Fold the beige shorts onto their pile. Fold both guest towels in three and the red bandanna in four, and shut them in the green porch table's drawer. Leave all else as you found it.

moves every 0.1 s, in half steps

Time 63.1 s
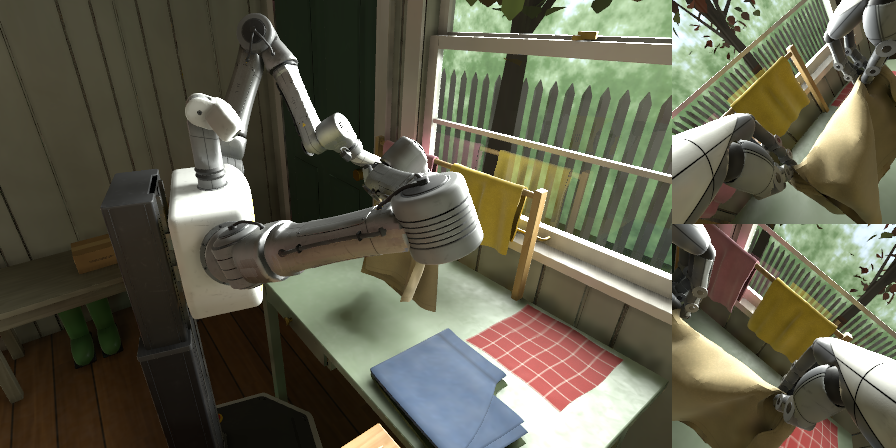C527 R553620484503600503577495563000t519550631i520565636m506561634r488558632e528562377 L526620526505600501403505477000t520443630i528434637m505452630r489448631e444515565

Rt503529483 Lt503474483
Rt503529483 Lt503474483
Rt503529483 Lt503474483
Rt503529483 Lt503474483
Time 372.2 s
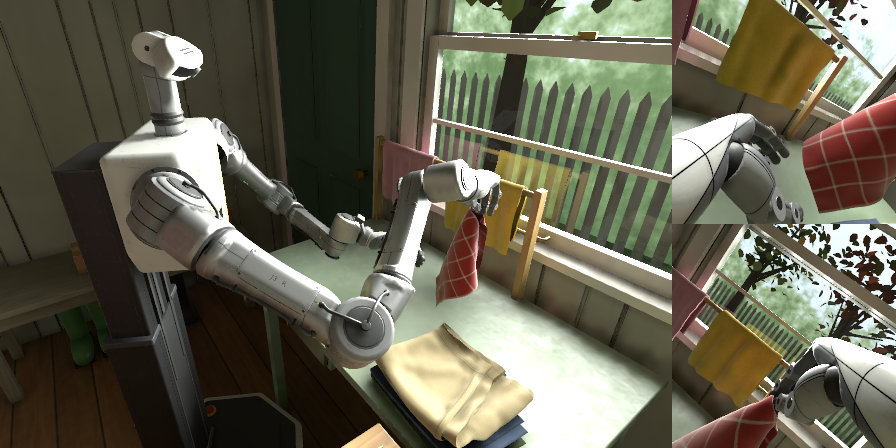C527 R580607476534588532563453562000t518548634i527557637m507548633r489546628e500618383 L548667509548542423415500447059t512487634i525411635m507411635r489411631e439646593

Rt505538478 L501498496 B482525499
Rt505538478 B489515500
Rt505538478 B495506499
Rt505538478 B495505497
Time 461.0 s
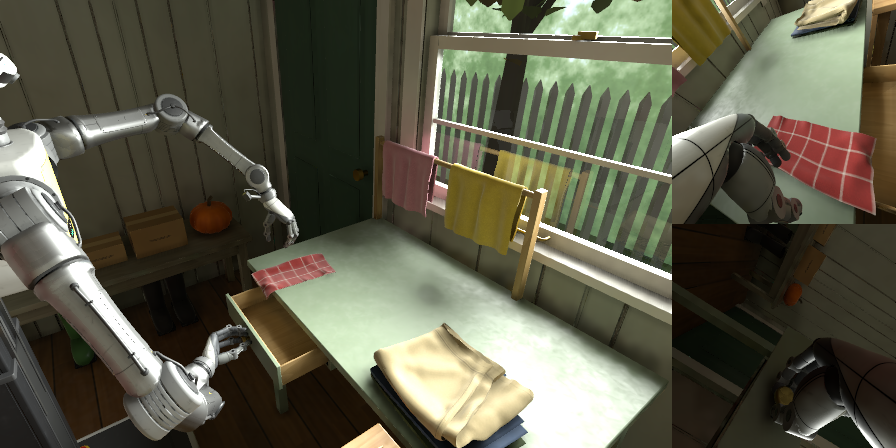C527 R425718486584510554446500584010t517538633i526565635m506564633r488564631e416650379 L445674559478597494405479522049t513482634i525416635m507416636r488415632e363570582

Rt503536482
Rt503536482
Rt503536482
Rt502536482
R493494502t502536482
R492494501t502536482
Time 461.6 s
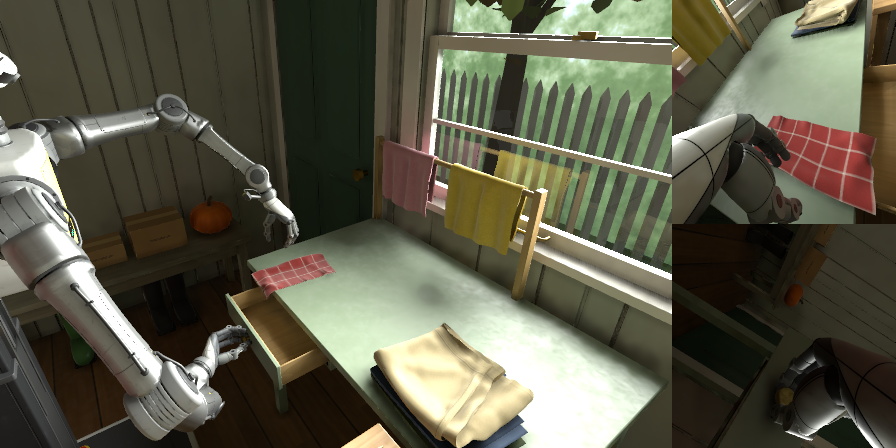C527 R425718486584510554446501584010t517538633i523565634m506564633r489563631e416650379 L445674559478597494405479522049t513482634i525416635m507416636r488415632e363569582

R490494499t502536482
R487494500t502536482
R487494500t502536482
R487494500t501536482
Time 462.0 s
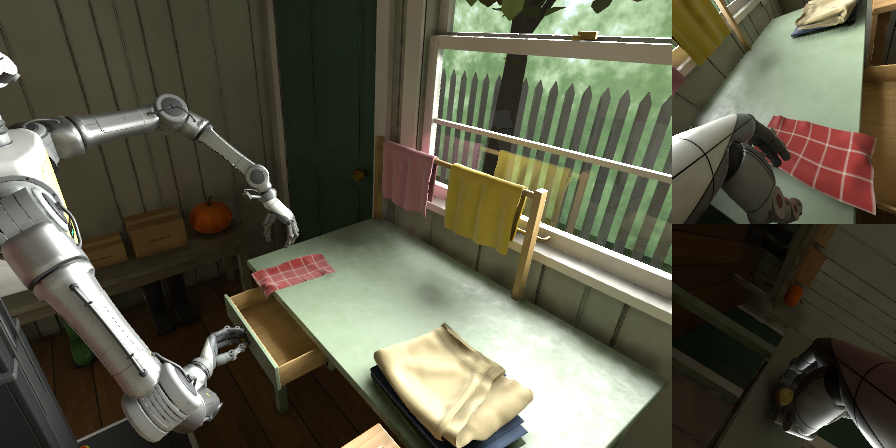C527 R424718485584510554446501584010t517538633i523565634m506564633r489563631e415651379 L445674559478597494405479522049t513482634i525416635m507416636r488415632e363569582

R487494500t501536482
R487494500t501536482
R490494499t501536482
Rt501536482
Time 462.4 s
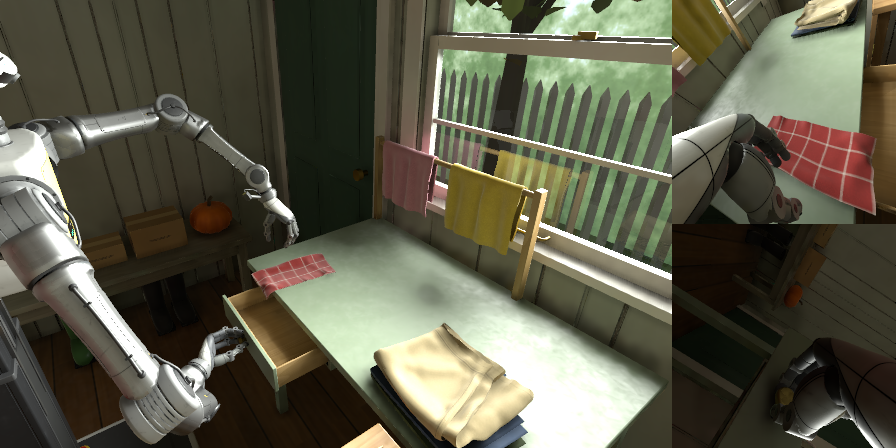C527 R423718484584510554446501584010t517538633i523565634m506564633r489563631e415651378 L445674559478597494405479522049t513482634i525416635m507416636r488415632e363569582

Rt501536482
Rt500536482
Rt500536482
R493494502t499531486i499483493m501497499
R489494501t498527489i499485495m501498500
R484494497t497524490i499487495m501499500
R483496496t496522492i499488496
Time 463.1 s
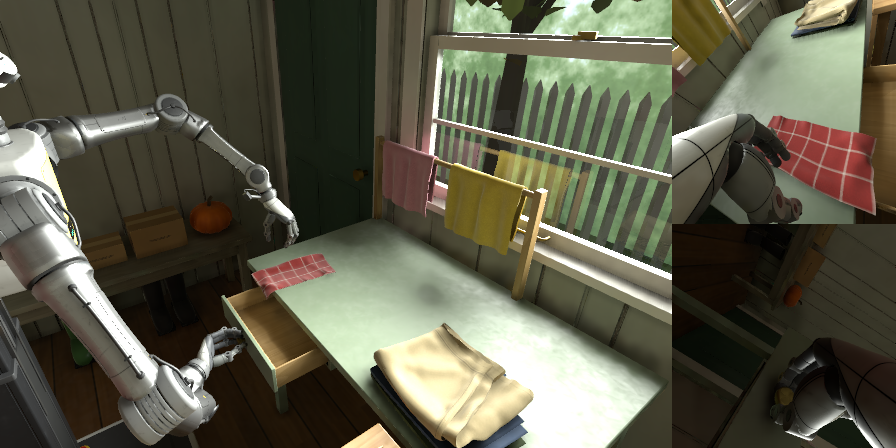C527 R422718484584510554446500584011t517538633i524565634m506564633r489563631e414651377 L445674559478597494405479522049t513482634i525416635m507416636r488415632e363569582

R481496495t496521492i499489496m500500501
R481496495t496520493
R480496493t495519493i498490497m500501501
R478496492t495519493
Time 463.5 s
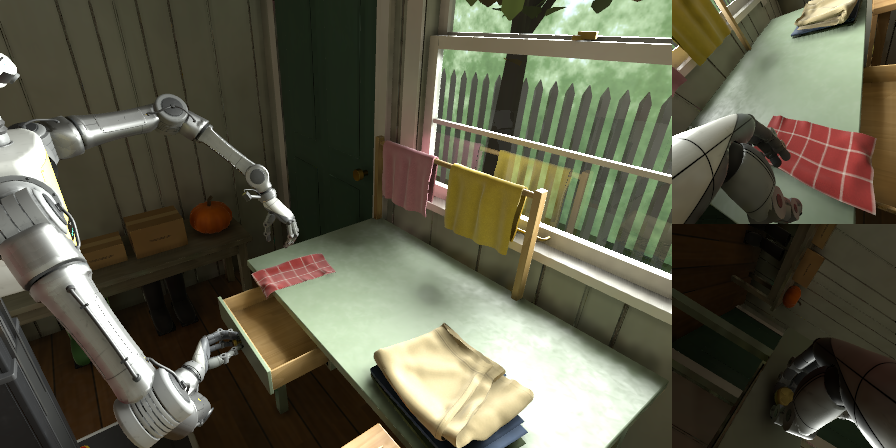C527 R419718482584510554446500584011t516537633i525565635m506564633r489563631e413651376 L445674559478597494405479522049t513482634i525416635m507416636r488415632e363570582

R476496491t495518493
R476496491t495518494m501501501
R475496489t495518494
R475498489t495518494
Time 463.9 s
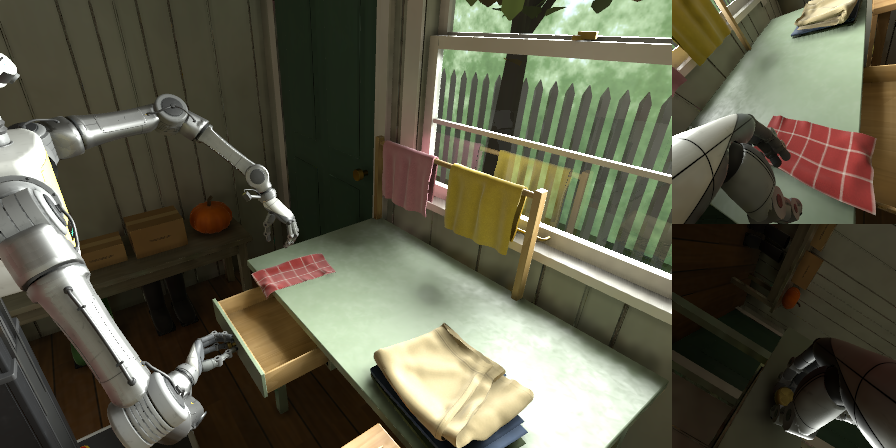C527 R415718479584510554446500584011t516537633i525565635m506564633r489563631e411652374 L445674559478597494405479522049t513482634i525416635m507416636r488415632e363570582

R475498489t495518494
R475498489t494518494
R476498488t494518494
R476498488t494518493
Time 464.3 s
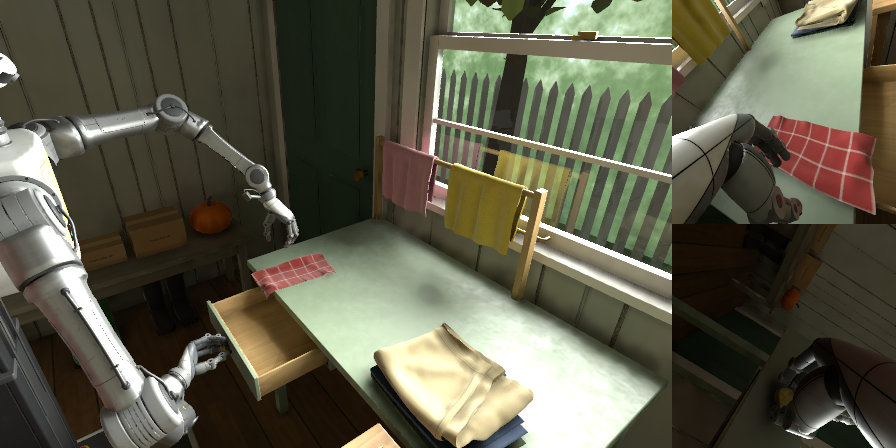C527 R411718477584510554446500584011t516538633i525565635m506564633r489563631e409652372 L445674559478597494405479522049t513482634i525416635m507416636r488415632e363570582

R475498489t494517493
R478498489t494517493
R479498491t494518493m501502501
R479498491t494518493
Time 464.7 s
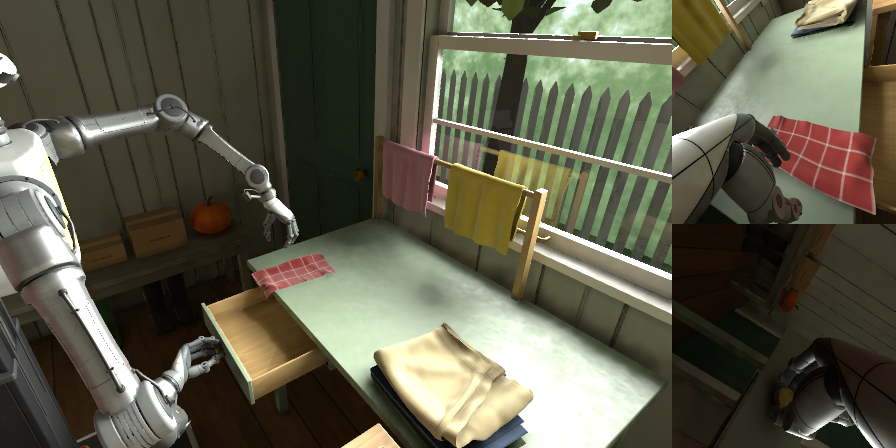C527 R407718474584510554446500584011t516537633i525565635m506564633r489563631e407652370 L445674559478597494405479522049t513482634i525416635m507416636r488415632e363570582

R481498492t494518493
R482500493t494518493
R485500493t494518493
R487500494t494518493
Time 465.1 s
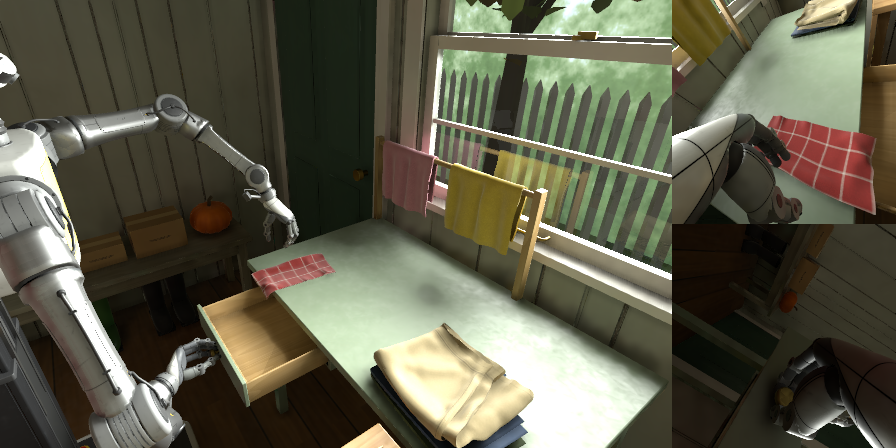C527 R405718472584510554446500584011t516537633i525565635m507564633r489563631e406652369 L445674559478597494405479522049t513482634i525416635m507416636r488415632e363570582

R490500497t494518493
Rt494518493
Rt493518493
R494498501t493518493
Rt493518493
Rt493518493
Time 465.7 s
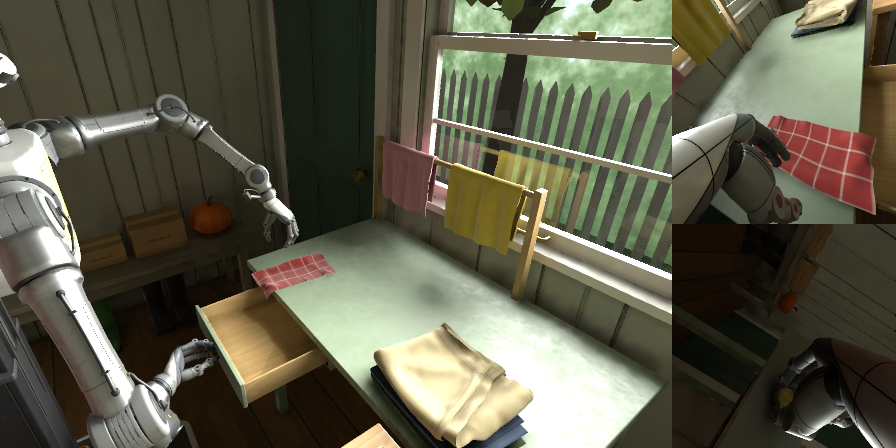C527 R404718472584510554446500584011t516537633i525565635m507564633r489563631e405652368 L445674559478597494405479522049t513482634i525416635m507416636r488415632e363570582

Rt493518493
R491500498t493518493
R485500493t493518493
R479498491t493518493
R478498489t493518493
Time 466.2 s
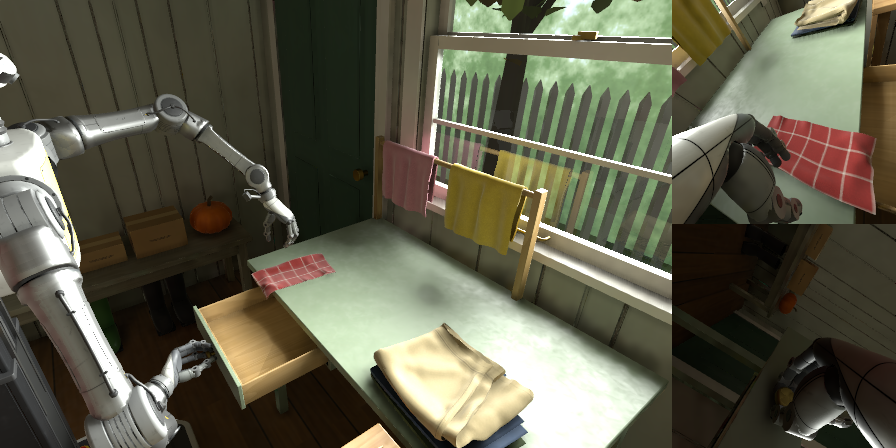C527 R402718471584510554446500584011t516537633i525565635m507564633r489563631e404653367 L445674559478597494405479522049t513482634i525416635m507416636r488415632e363570582

R478500489t493518493
R478500489t493518493
R481500492t493518493
R484500494t493518493
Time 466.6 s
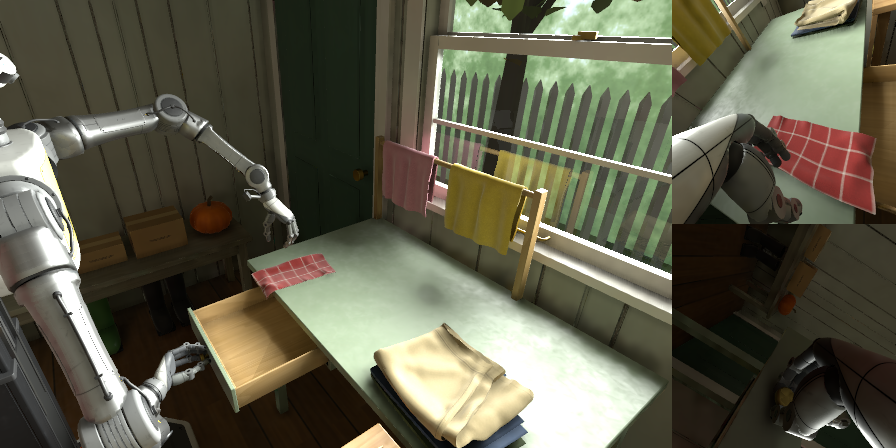C527 R398718468584510554446500584011t516537633i525565635m507564633r489563631e402653366 L444674559478597494405479522049t513482634i525416635m507416636r488415632e363570582

R488500495t492518493
Rt492518493
Rt492518493
Rt492518493
Rt492518493
R490500497t492518493
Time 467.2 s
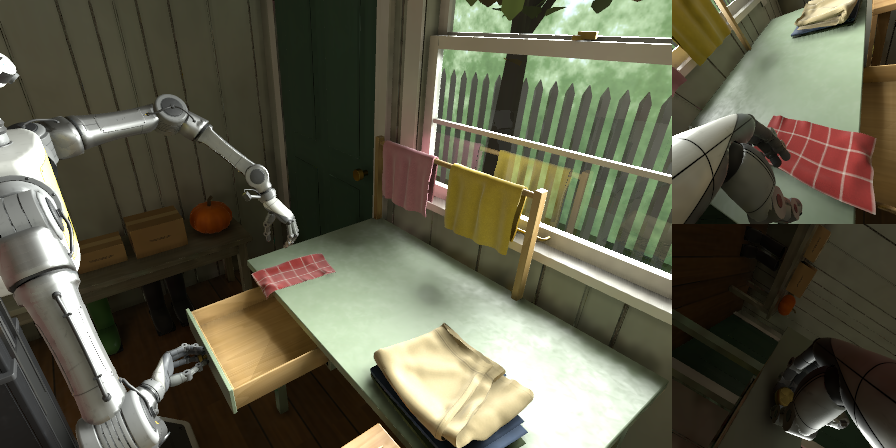C527 R398718468584510554446500584011t516537633i525565635m507564633r489563631e402653366 L445674559478597494405479522049t513482634i525416635m507416636r488415632e363570582

R484500494t492518493
R479500491t492518493
R478500489t492518493
R478500489t492518493
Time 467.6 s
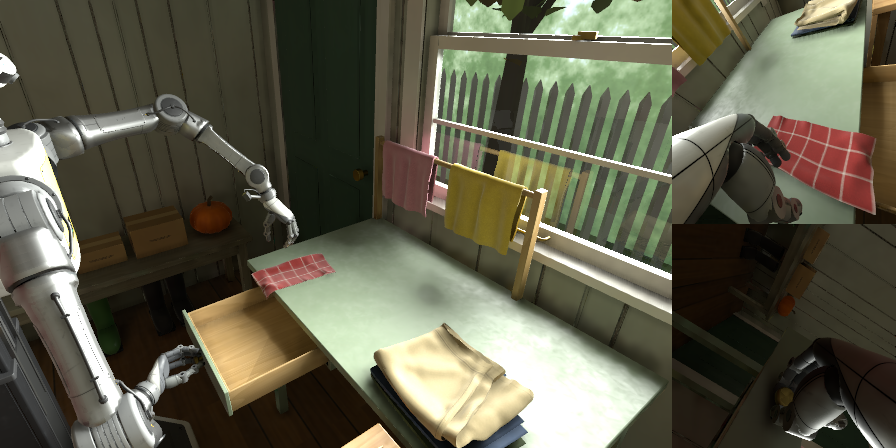C527 R395718466584510554446500584011t516537633i525565635m507564633r489563631e400653364 L445674559478597494405479522049t513482634i525416635m507416636r488415632e363570582

R479500491t492518493
R481500492t492518493
R482500493t492518493
Rt492518493
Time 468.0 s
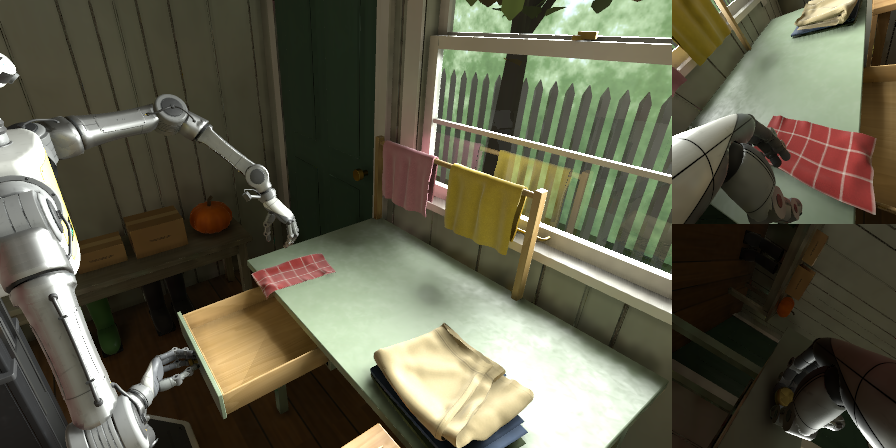C527 R392718464584510554446500584011t516537633i525565635m507564633r489563631e399653363 L445674559478597494405479522049t513482634i525416635m507416636r488415632e363570582

Rt492518493i498490496
Rt492518493
Rt492518493
Rt493523491i498487495m500501501
R493498499t496532485i497481492m500497500
R494498501t497524491i498486495m500498500
R496498502t498507498i499496499m500499500
Rt500499500i500501500m500501500
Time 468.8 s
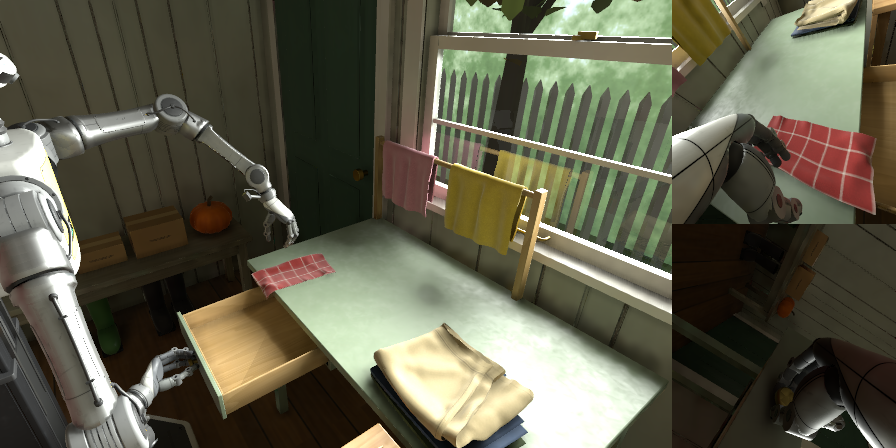C527 R392718464584510554446500584012t516537633i525565635m506564633r489563631e399653363 L445674559478597494405479522049t513482634i525416635m507416636r488415632e363570582

Rt500499500r500501500
Rt500499500i500501500m500502500r500502500
Ri500501500
Rt500499500i500502500m500502500r500502500
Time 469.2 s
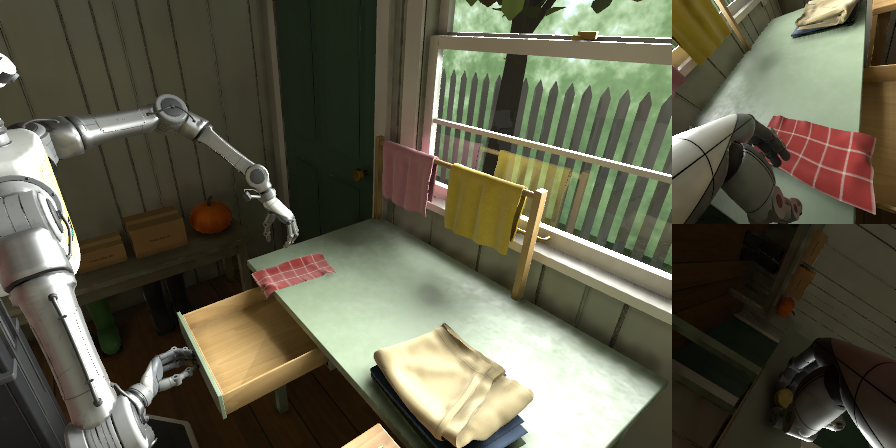C527 R391718464584510554446500584016t516534633i525567635m506566633r488565631e398653363 L445674559478597494405479522049t513482634i525416635m507416636r488415632e363570582

Rt500498500i500503500m501503500r500503500
Rt500498499m501503500
Rm500502500
Rt500499500i500501500r500501500
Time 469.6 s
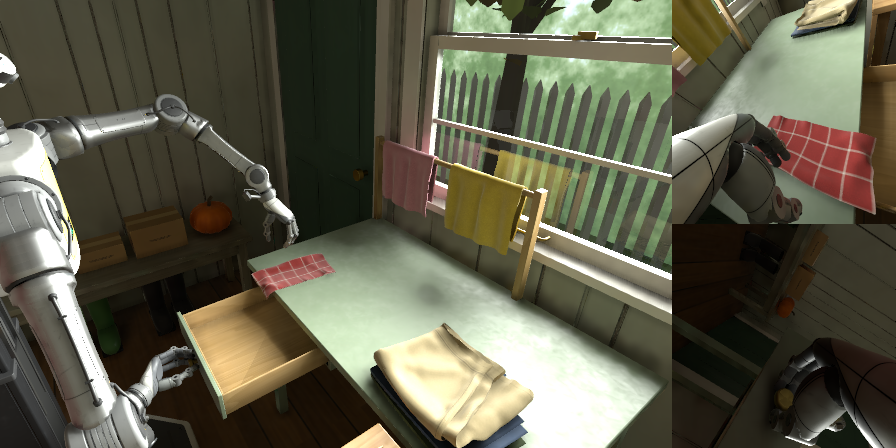C527 R391718464584510554446500584021t516532633i525570635m507569633r488568631e398653363 L444674559478597494405479522049t513482634i525416635m507416636r488415632e363570582

Rt499496501i500503500m500503501r500506500
Rt499496501i500504500m500504501r500507500
Rt499494501i499506501m500507502r500508500
Rm500508502
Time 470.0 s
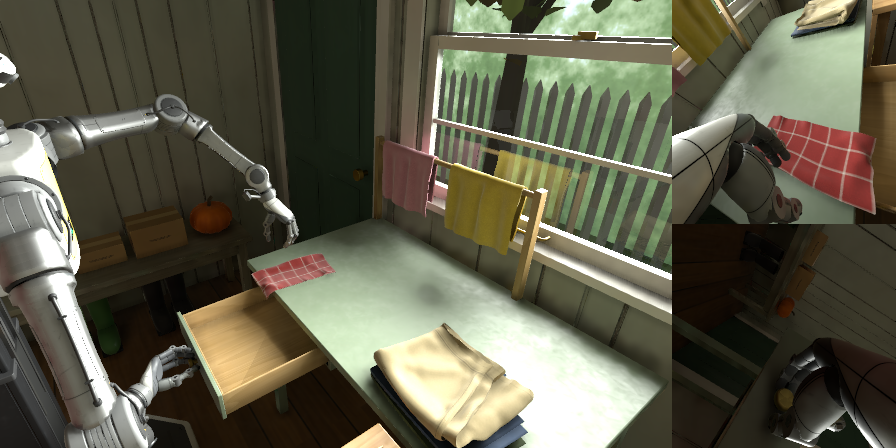C527 R391718464584510554446500584032t515527634i525575635m507573634r488576631e398653363 L444674559478597494405479522049t513482634i525416635m507416636r488415632e363570582

Rm499507502
Ri500501500m499506501
Rt500499500
Rt500498500i500501500m500504501r500501500
Rt500497500i500503500m500505501r500503500
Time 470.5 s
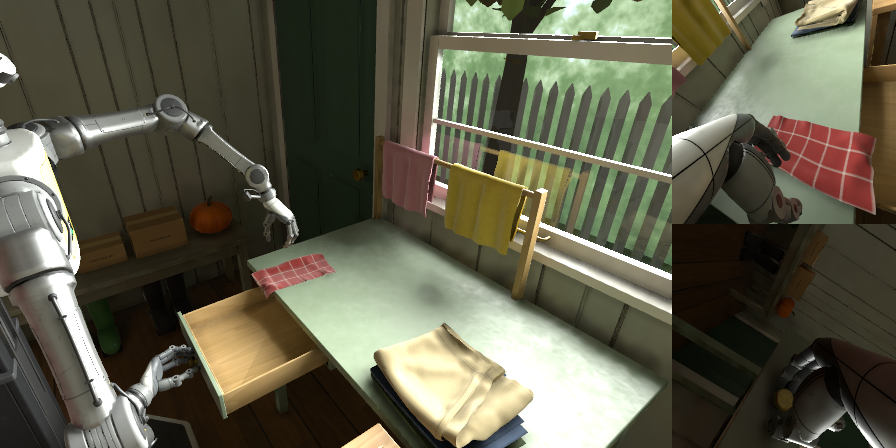C527 R391718464584510554446500584038t514524634i525577636m506579635r488578631e398653363 L445674559478597494405479522049t513482634i525416635m507416636r488415632e363570582

hold
Rm501504501
R497498500t500498500i500501500m501503500r500501500
R493498496
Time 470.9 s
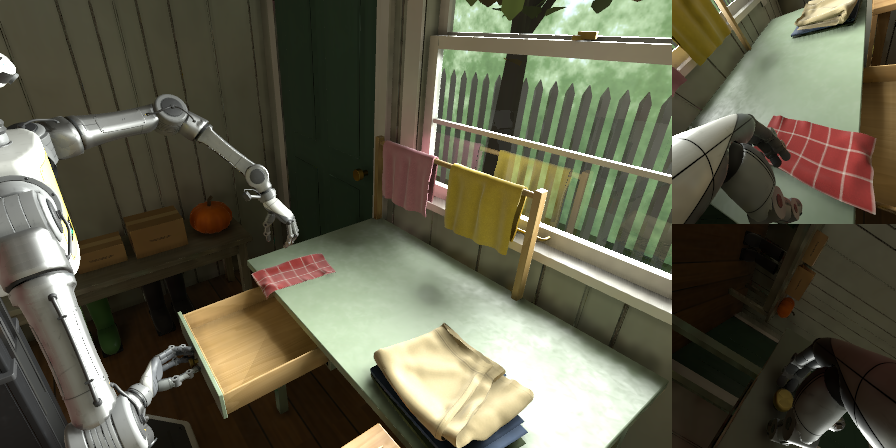C527 R391718464584510554446500584044t514521634i525580636m507584636r488581631e398653363 L445674559478597494405479522049t513482634i525416635m507416636r488415632e363570582

R486496491t500498500i500502500r500502500
R481494489m500498500
R477492486t500498500i500502500m500499500r500502500
R476492485m500499500
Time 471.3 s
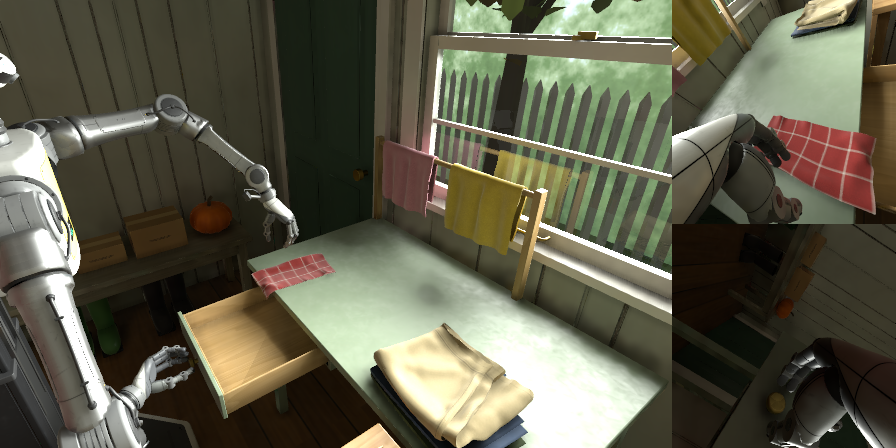C527 R387717462584510554446500584047t513520634i525582636m507583636r488583631e397653361 L444674559478597494405479522049t513482634i525416635m507416636r488415632e363570582

R477492486t500498500i500501500m500501500r500502500
R481492489i500501500
R485488493500500503500i500502500 Lt500501500m500499500
R493478496499500510500t500499500m500501500r500501500 L491498498501498493500
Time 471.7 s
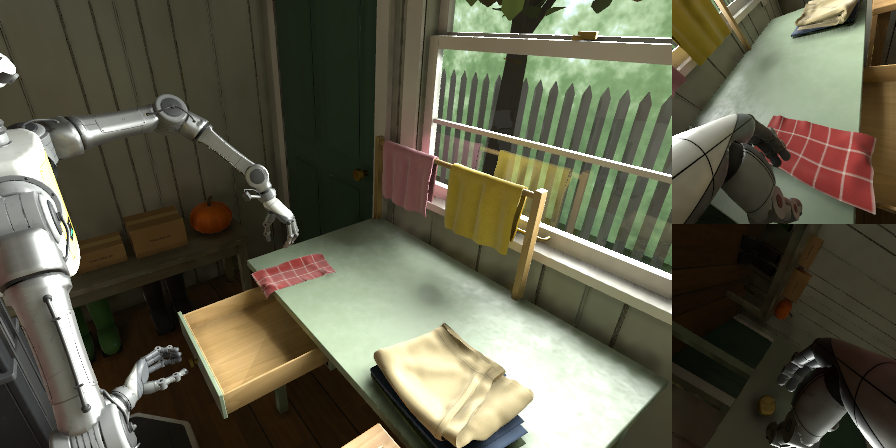C527 R384715460583512554446499584049t513518634i525584636m507584636r488584631e395652359 L444674559478597494404480521050t513482634i525416635m507416636r488415632e363570582

R500468503497500516500t500498500 L487498497499496486500t500501500i500499500r500499500
R502458507497498519500i500501500m500501500r500501500 L481496497498494483500t500501500
R504452508499498520500m500501500r500501500e531472484 L480496496500494484500t500502500i500498500m500499500r500498500
R505448509499498520500t500499500i500502500m500502500r500502500e530470486 L478496495500494484500
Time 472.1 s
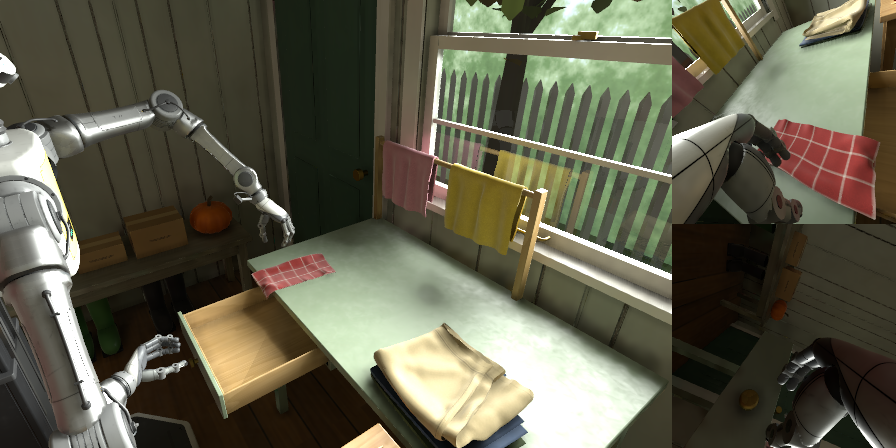C527 R385706461580525554446493584052t513517634i525585636m507585636r488585631e399647355 L442674558490599494402492517052t513484634i525415635m507415636r488414632e359567586

R508444509499500520500t500499500e527470483 L475498492498496483500m500498500
R508444509497500519500t500498500i500502500r500502500 L474498494498496483500i500499500
R507444511497498519500m500501500 L474498494500494484500t500501500i500498500r500499500
R508448512500498518500t500498500i500501500m500501500r500502500 L474496494500494484500
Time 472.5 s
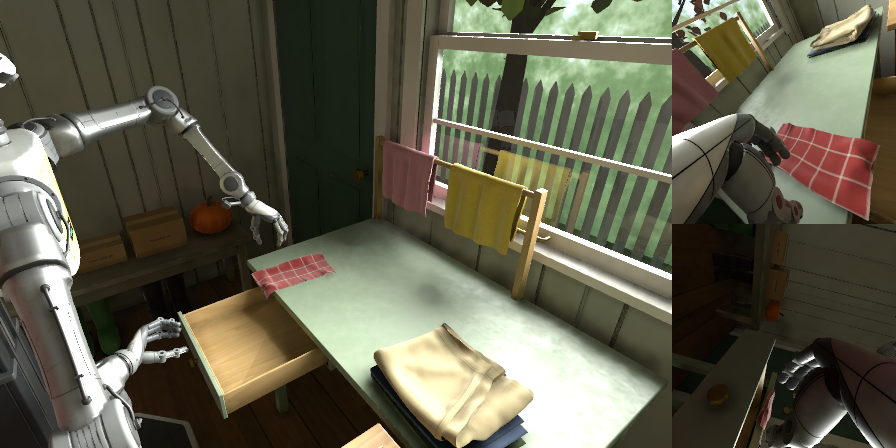C527 R386695463575538554447487584056t513515634i525587636m507587636r488588631e404641351 L437673557503600493401504513055t513485634i525413635m507413636r488413632e354564589

R508452512500498518500i500501500m500501500 L474496491500496484500t500502500m500499500r500498500
R510458513499500520500t500498500i500502500m500502500 L472498490499496486500e475508518
R510464516499502520500 L474498491497494485500i500499500m500498500e473516519
R516476521505506522500r500501500 L475500492498494483500t500501500e475516518
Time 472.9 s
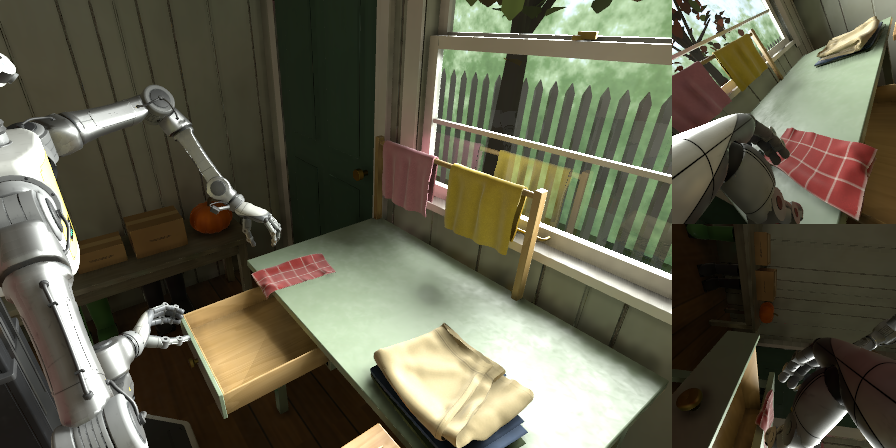C527 R389687467569550553450479584059t512513634i525589636m507589636r488589631e408636349 L432673555515599493402516509058t513486634i525412635m507412636r488411632e350564591

R521486528511512525500t500499500i500501500m500502500r500502500 L476500491500496484500e476522516
R527490533512516523500t500499500 L476502488500496484500e471534520
R530490536512516523500t500498500i500502500 L476506485500496482500e465544523
R530492538511516525500i500501500 L473510485501494480500e465554523
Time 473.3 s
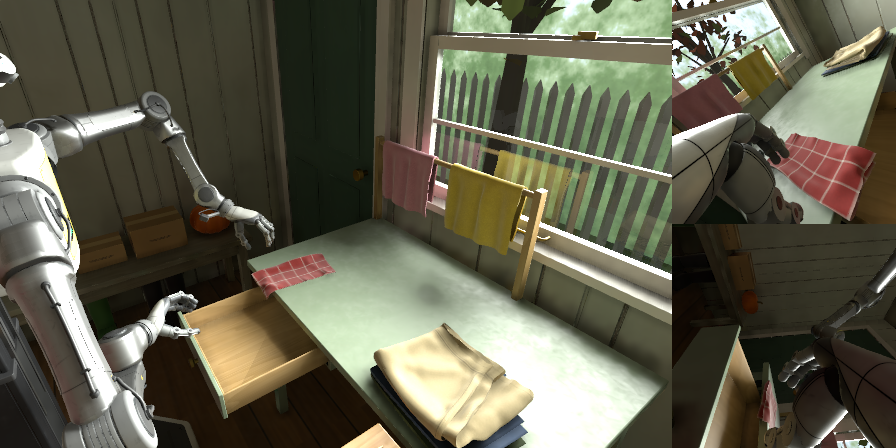C527 R395686474564558550465464587062t512512634i525590636m507590636r488590631e409638353 L428674553528596494404528506059t512487634i525412635m507411636r488411632e344569595

R534492541511518525500i500501500m500501500r500501500e503514515 L473514485501494480500e461562519
R537492544512518523500t500499500e504522529 L475514487501496480500e456568518
R537492544514516524500t500499500i500501500r500502500e509524533 L473516485501496480500e457570514
R538492545512516526500e509524533 L473518485500494482500e467564509
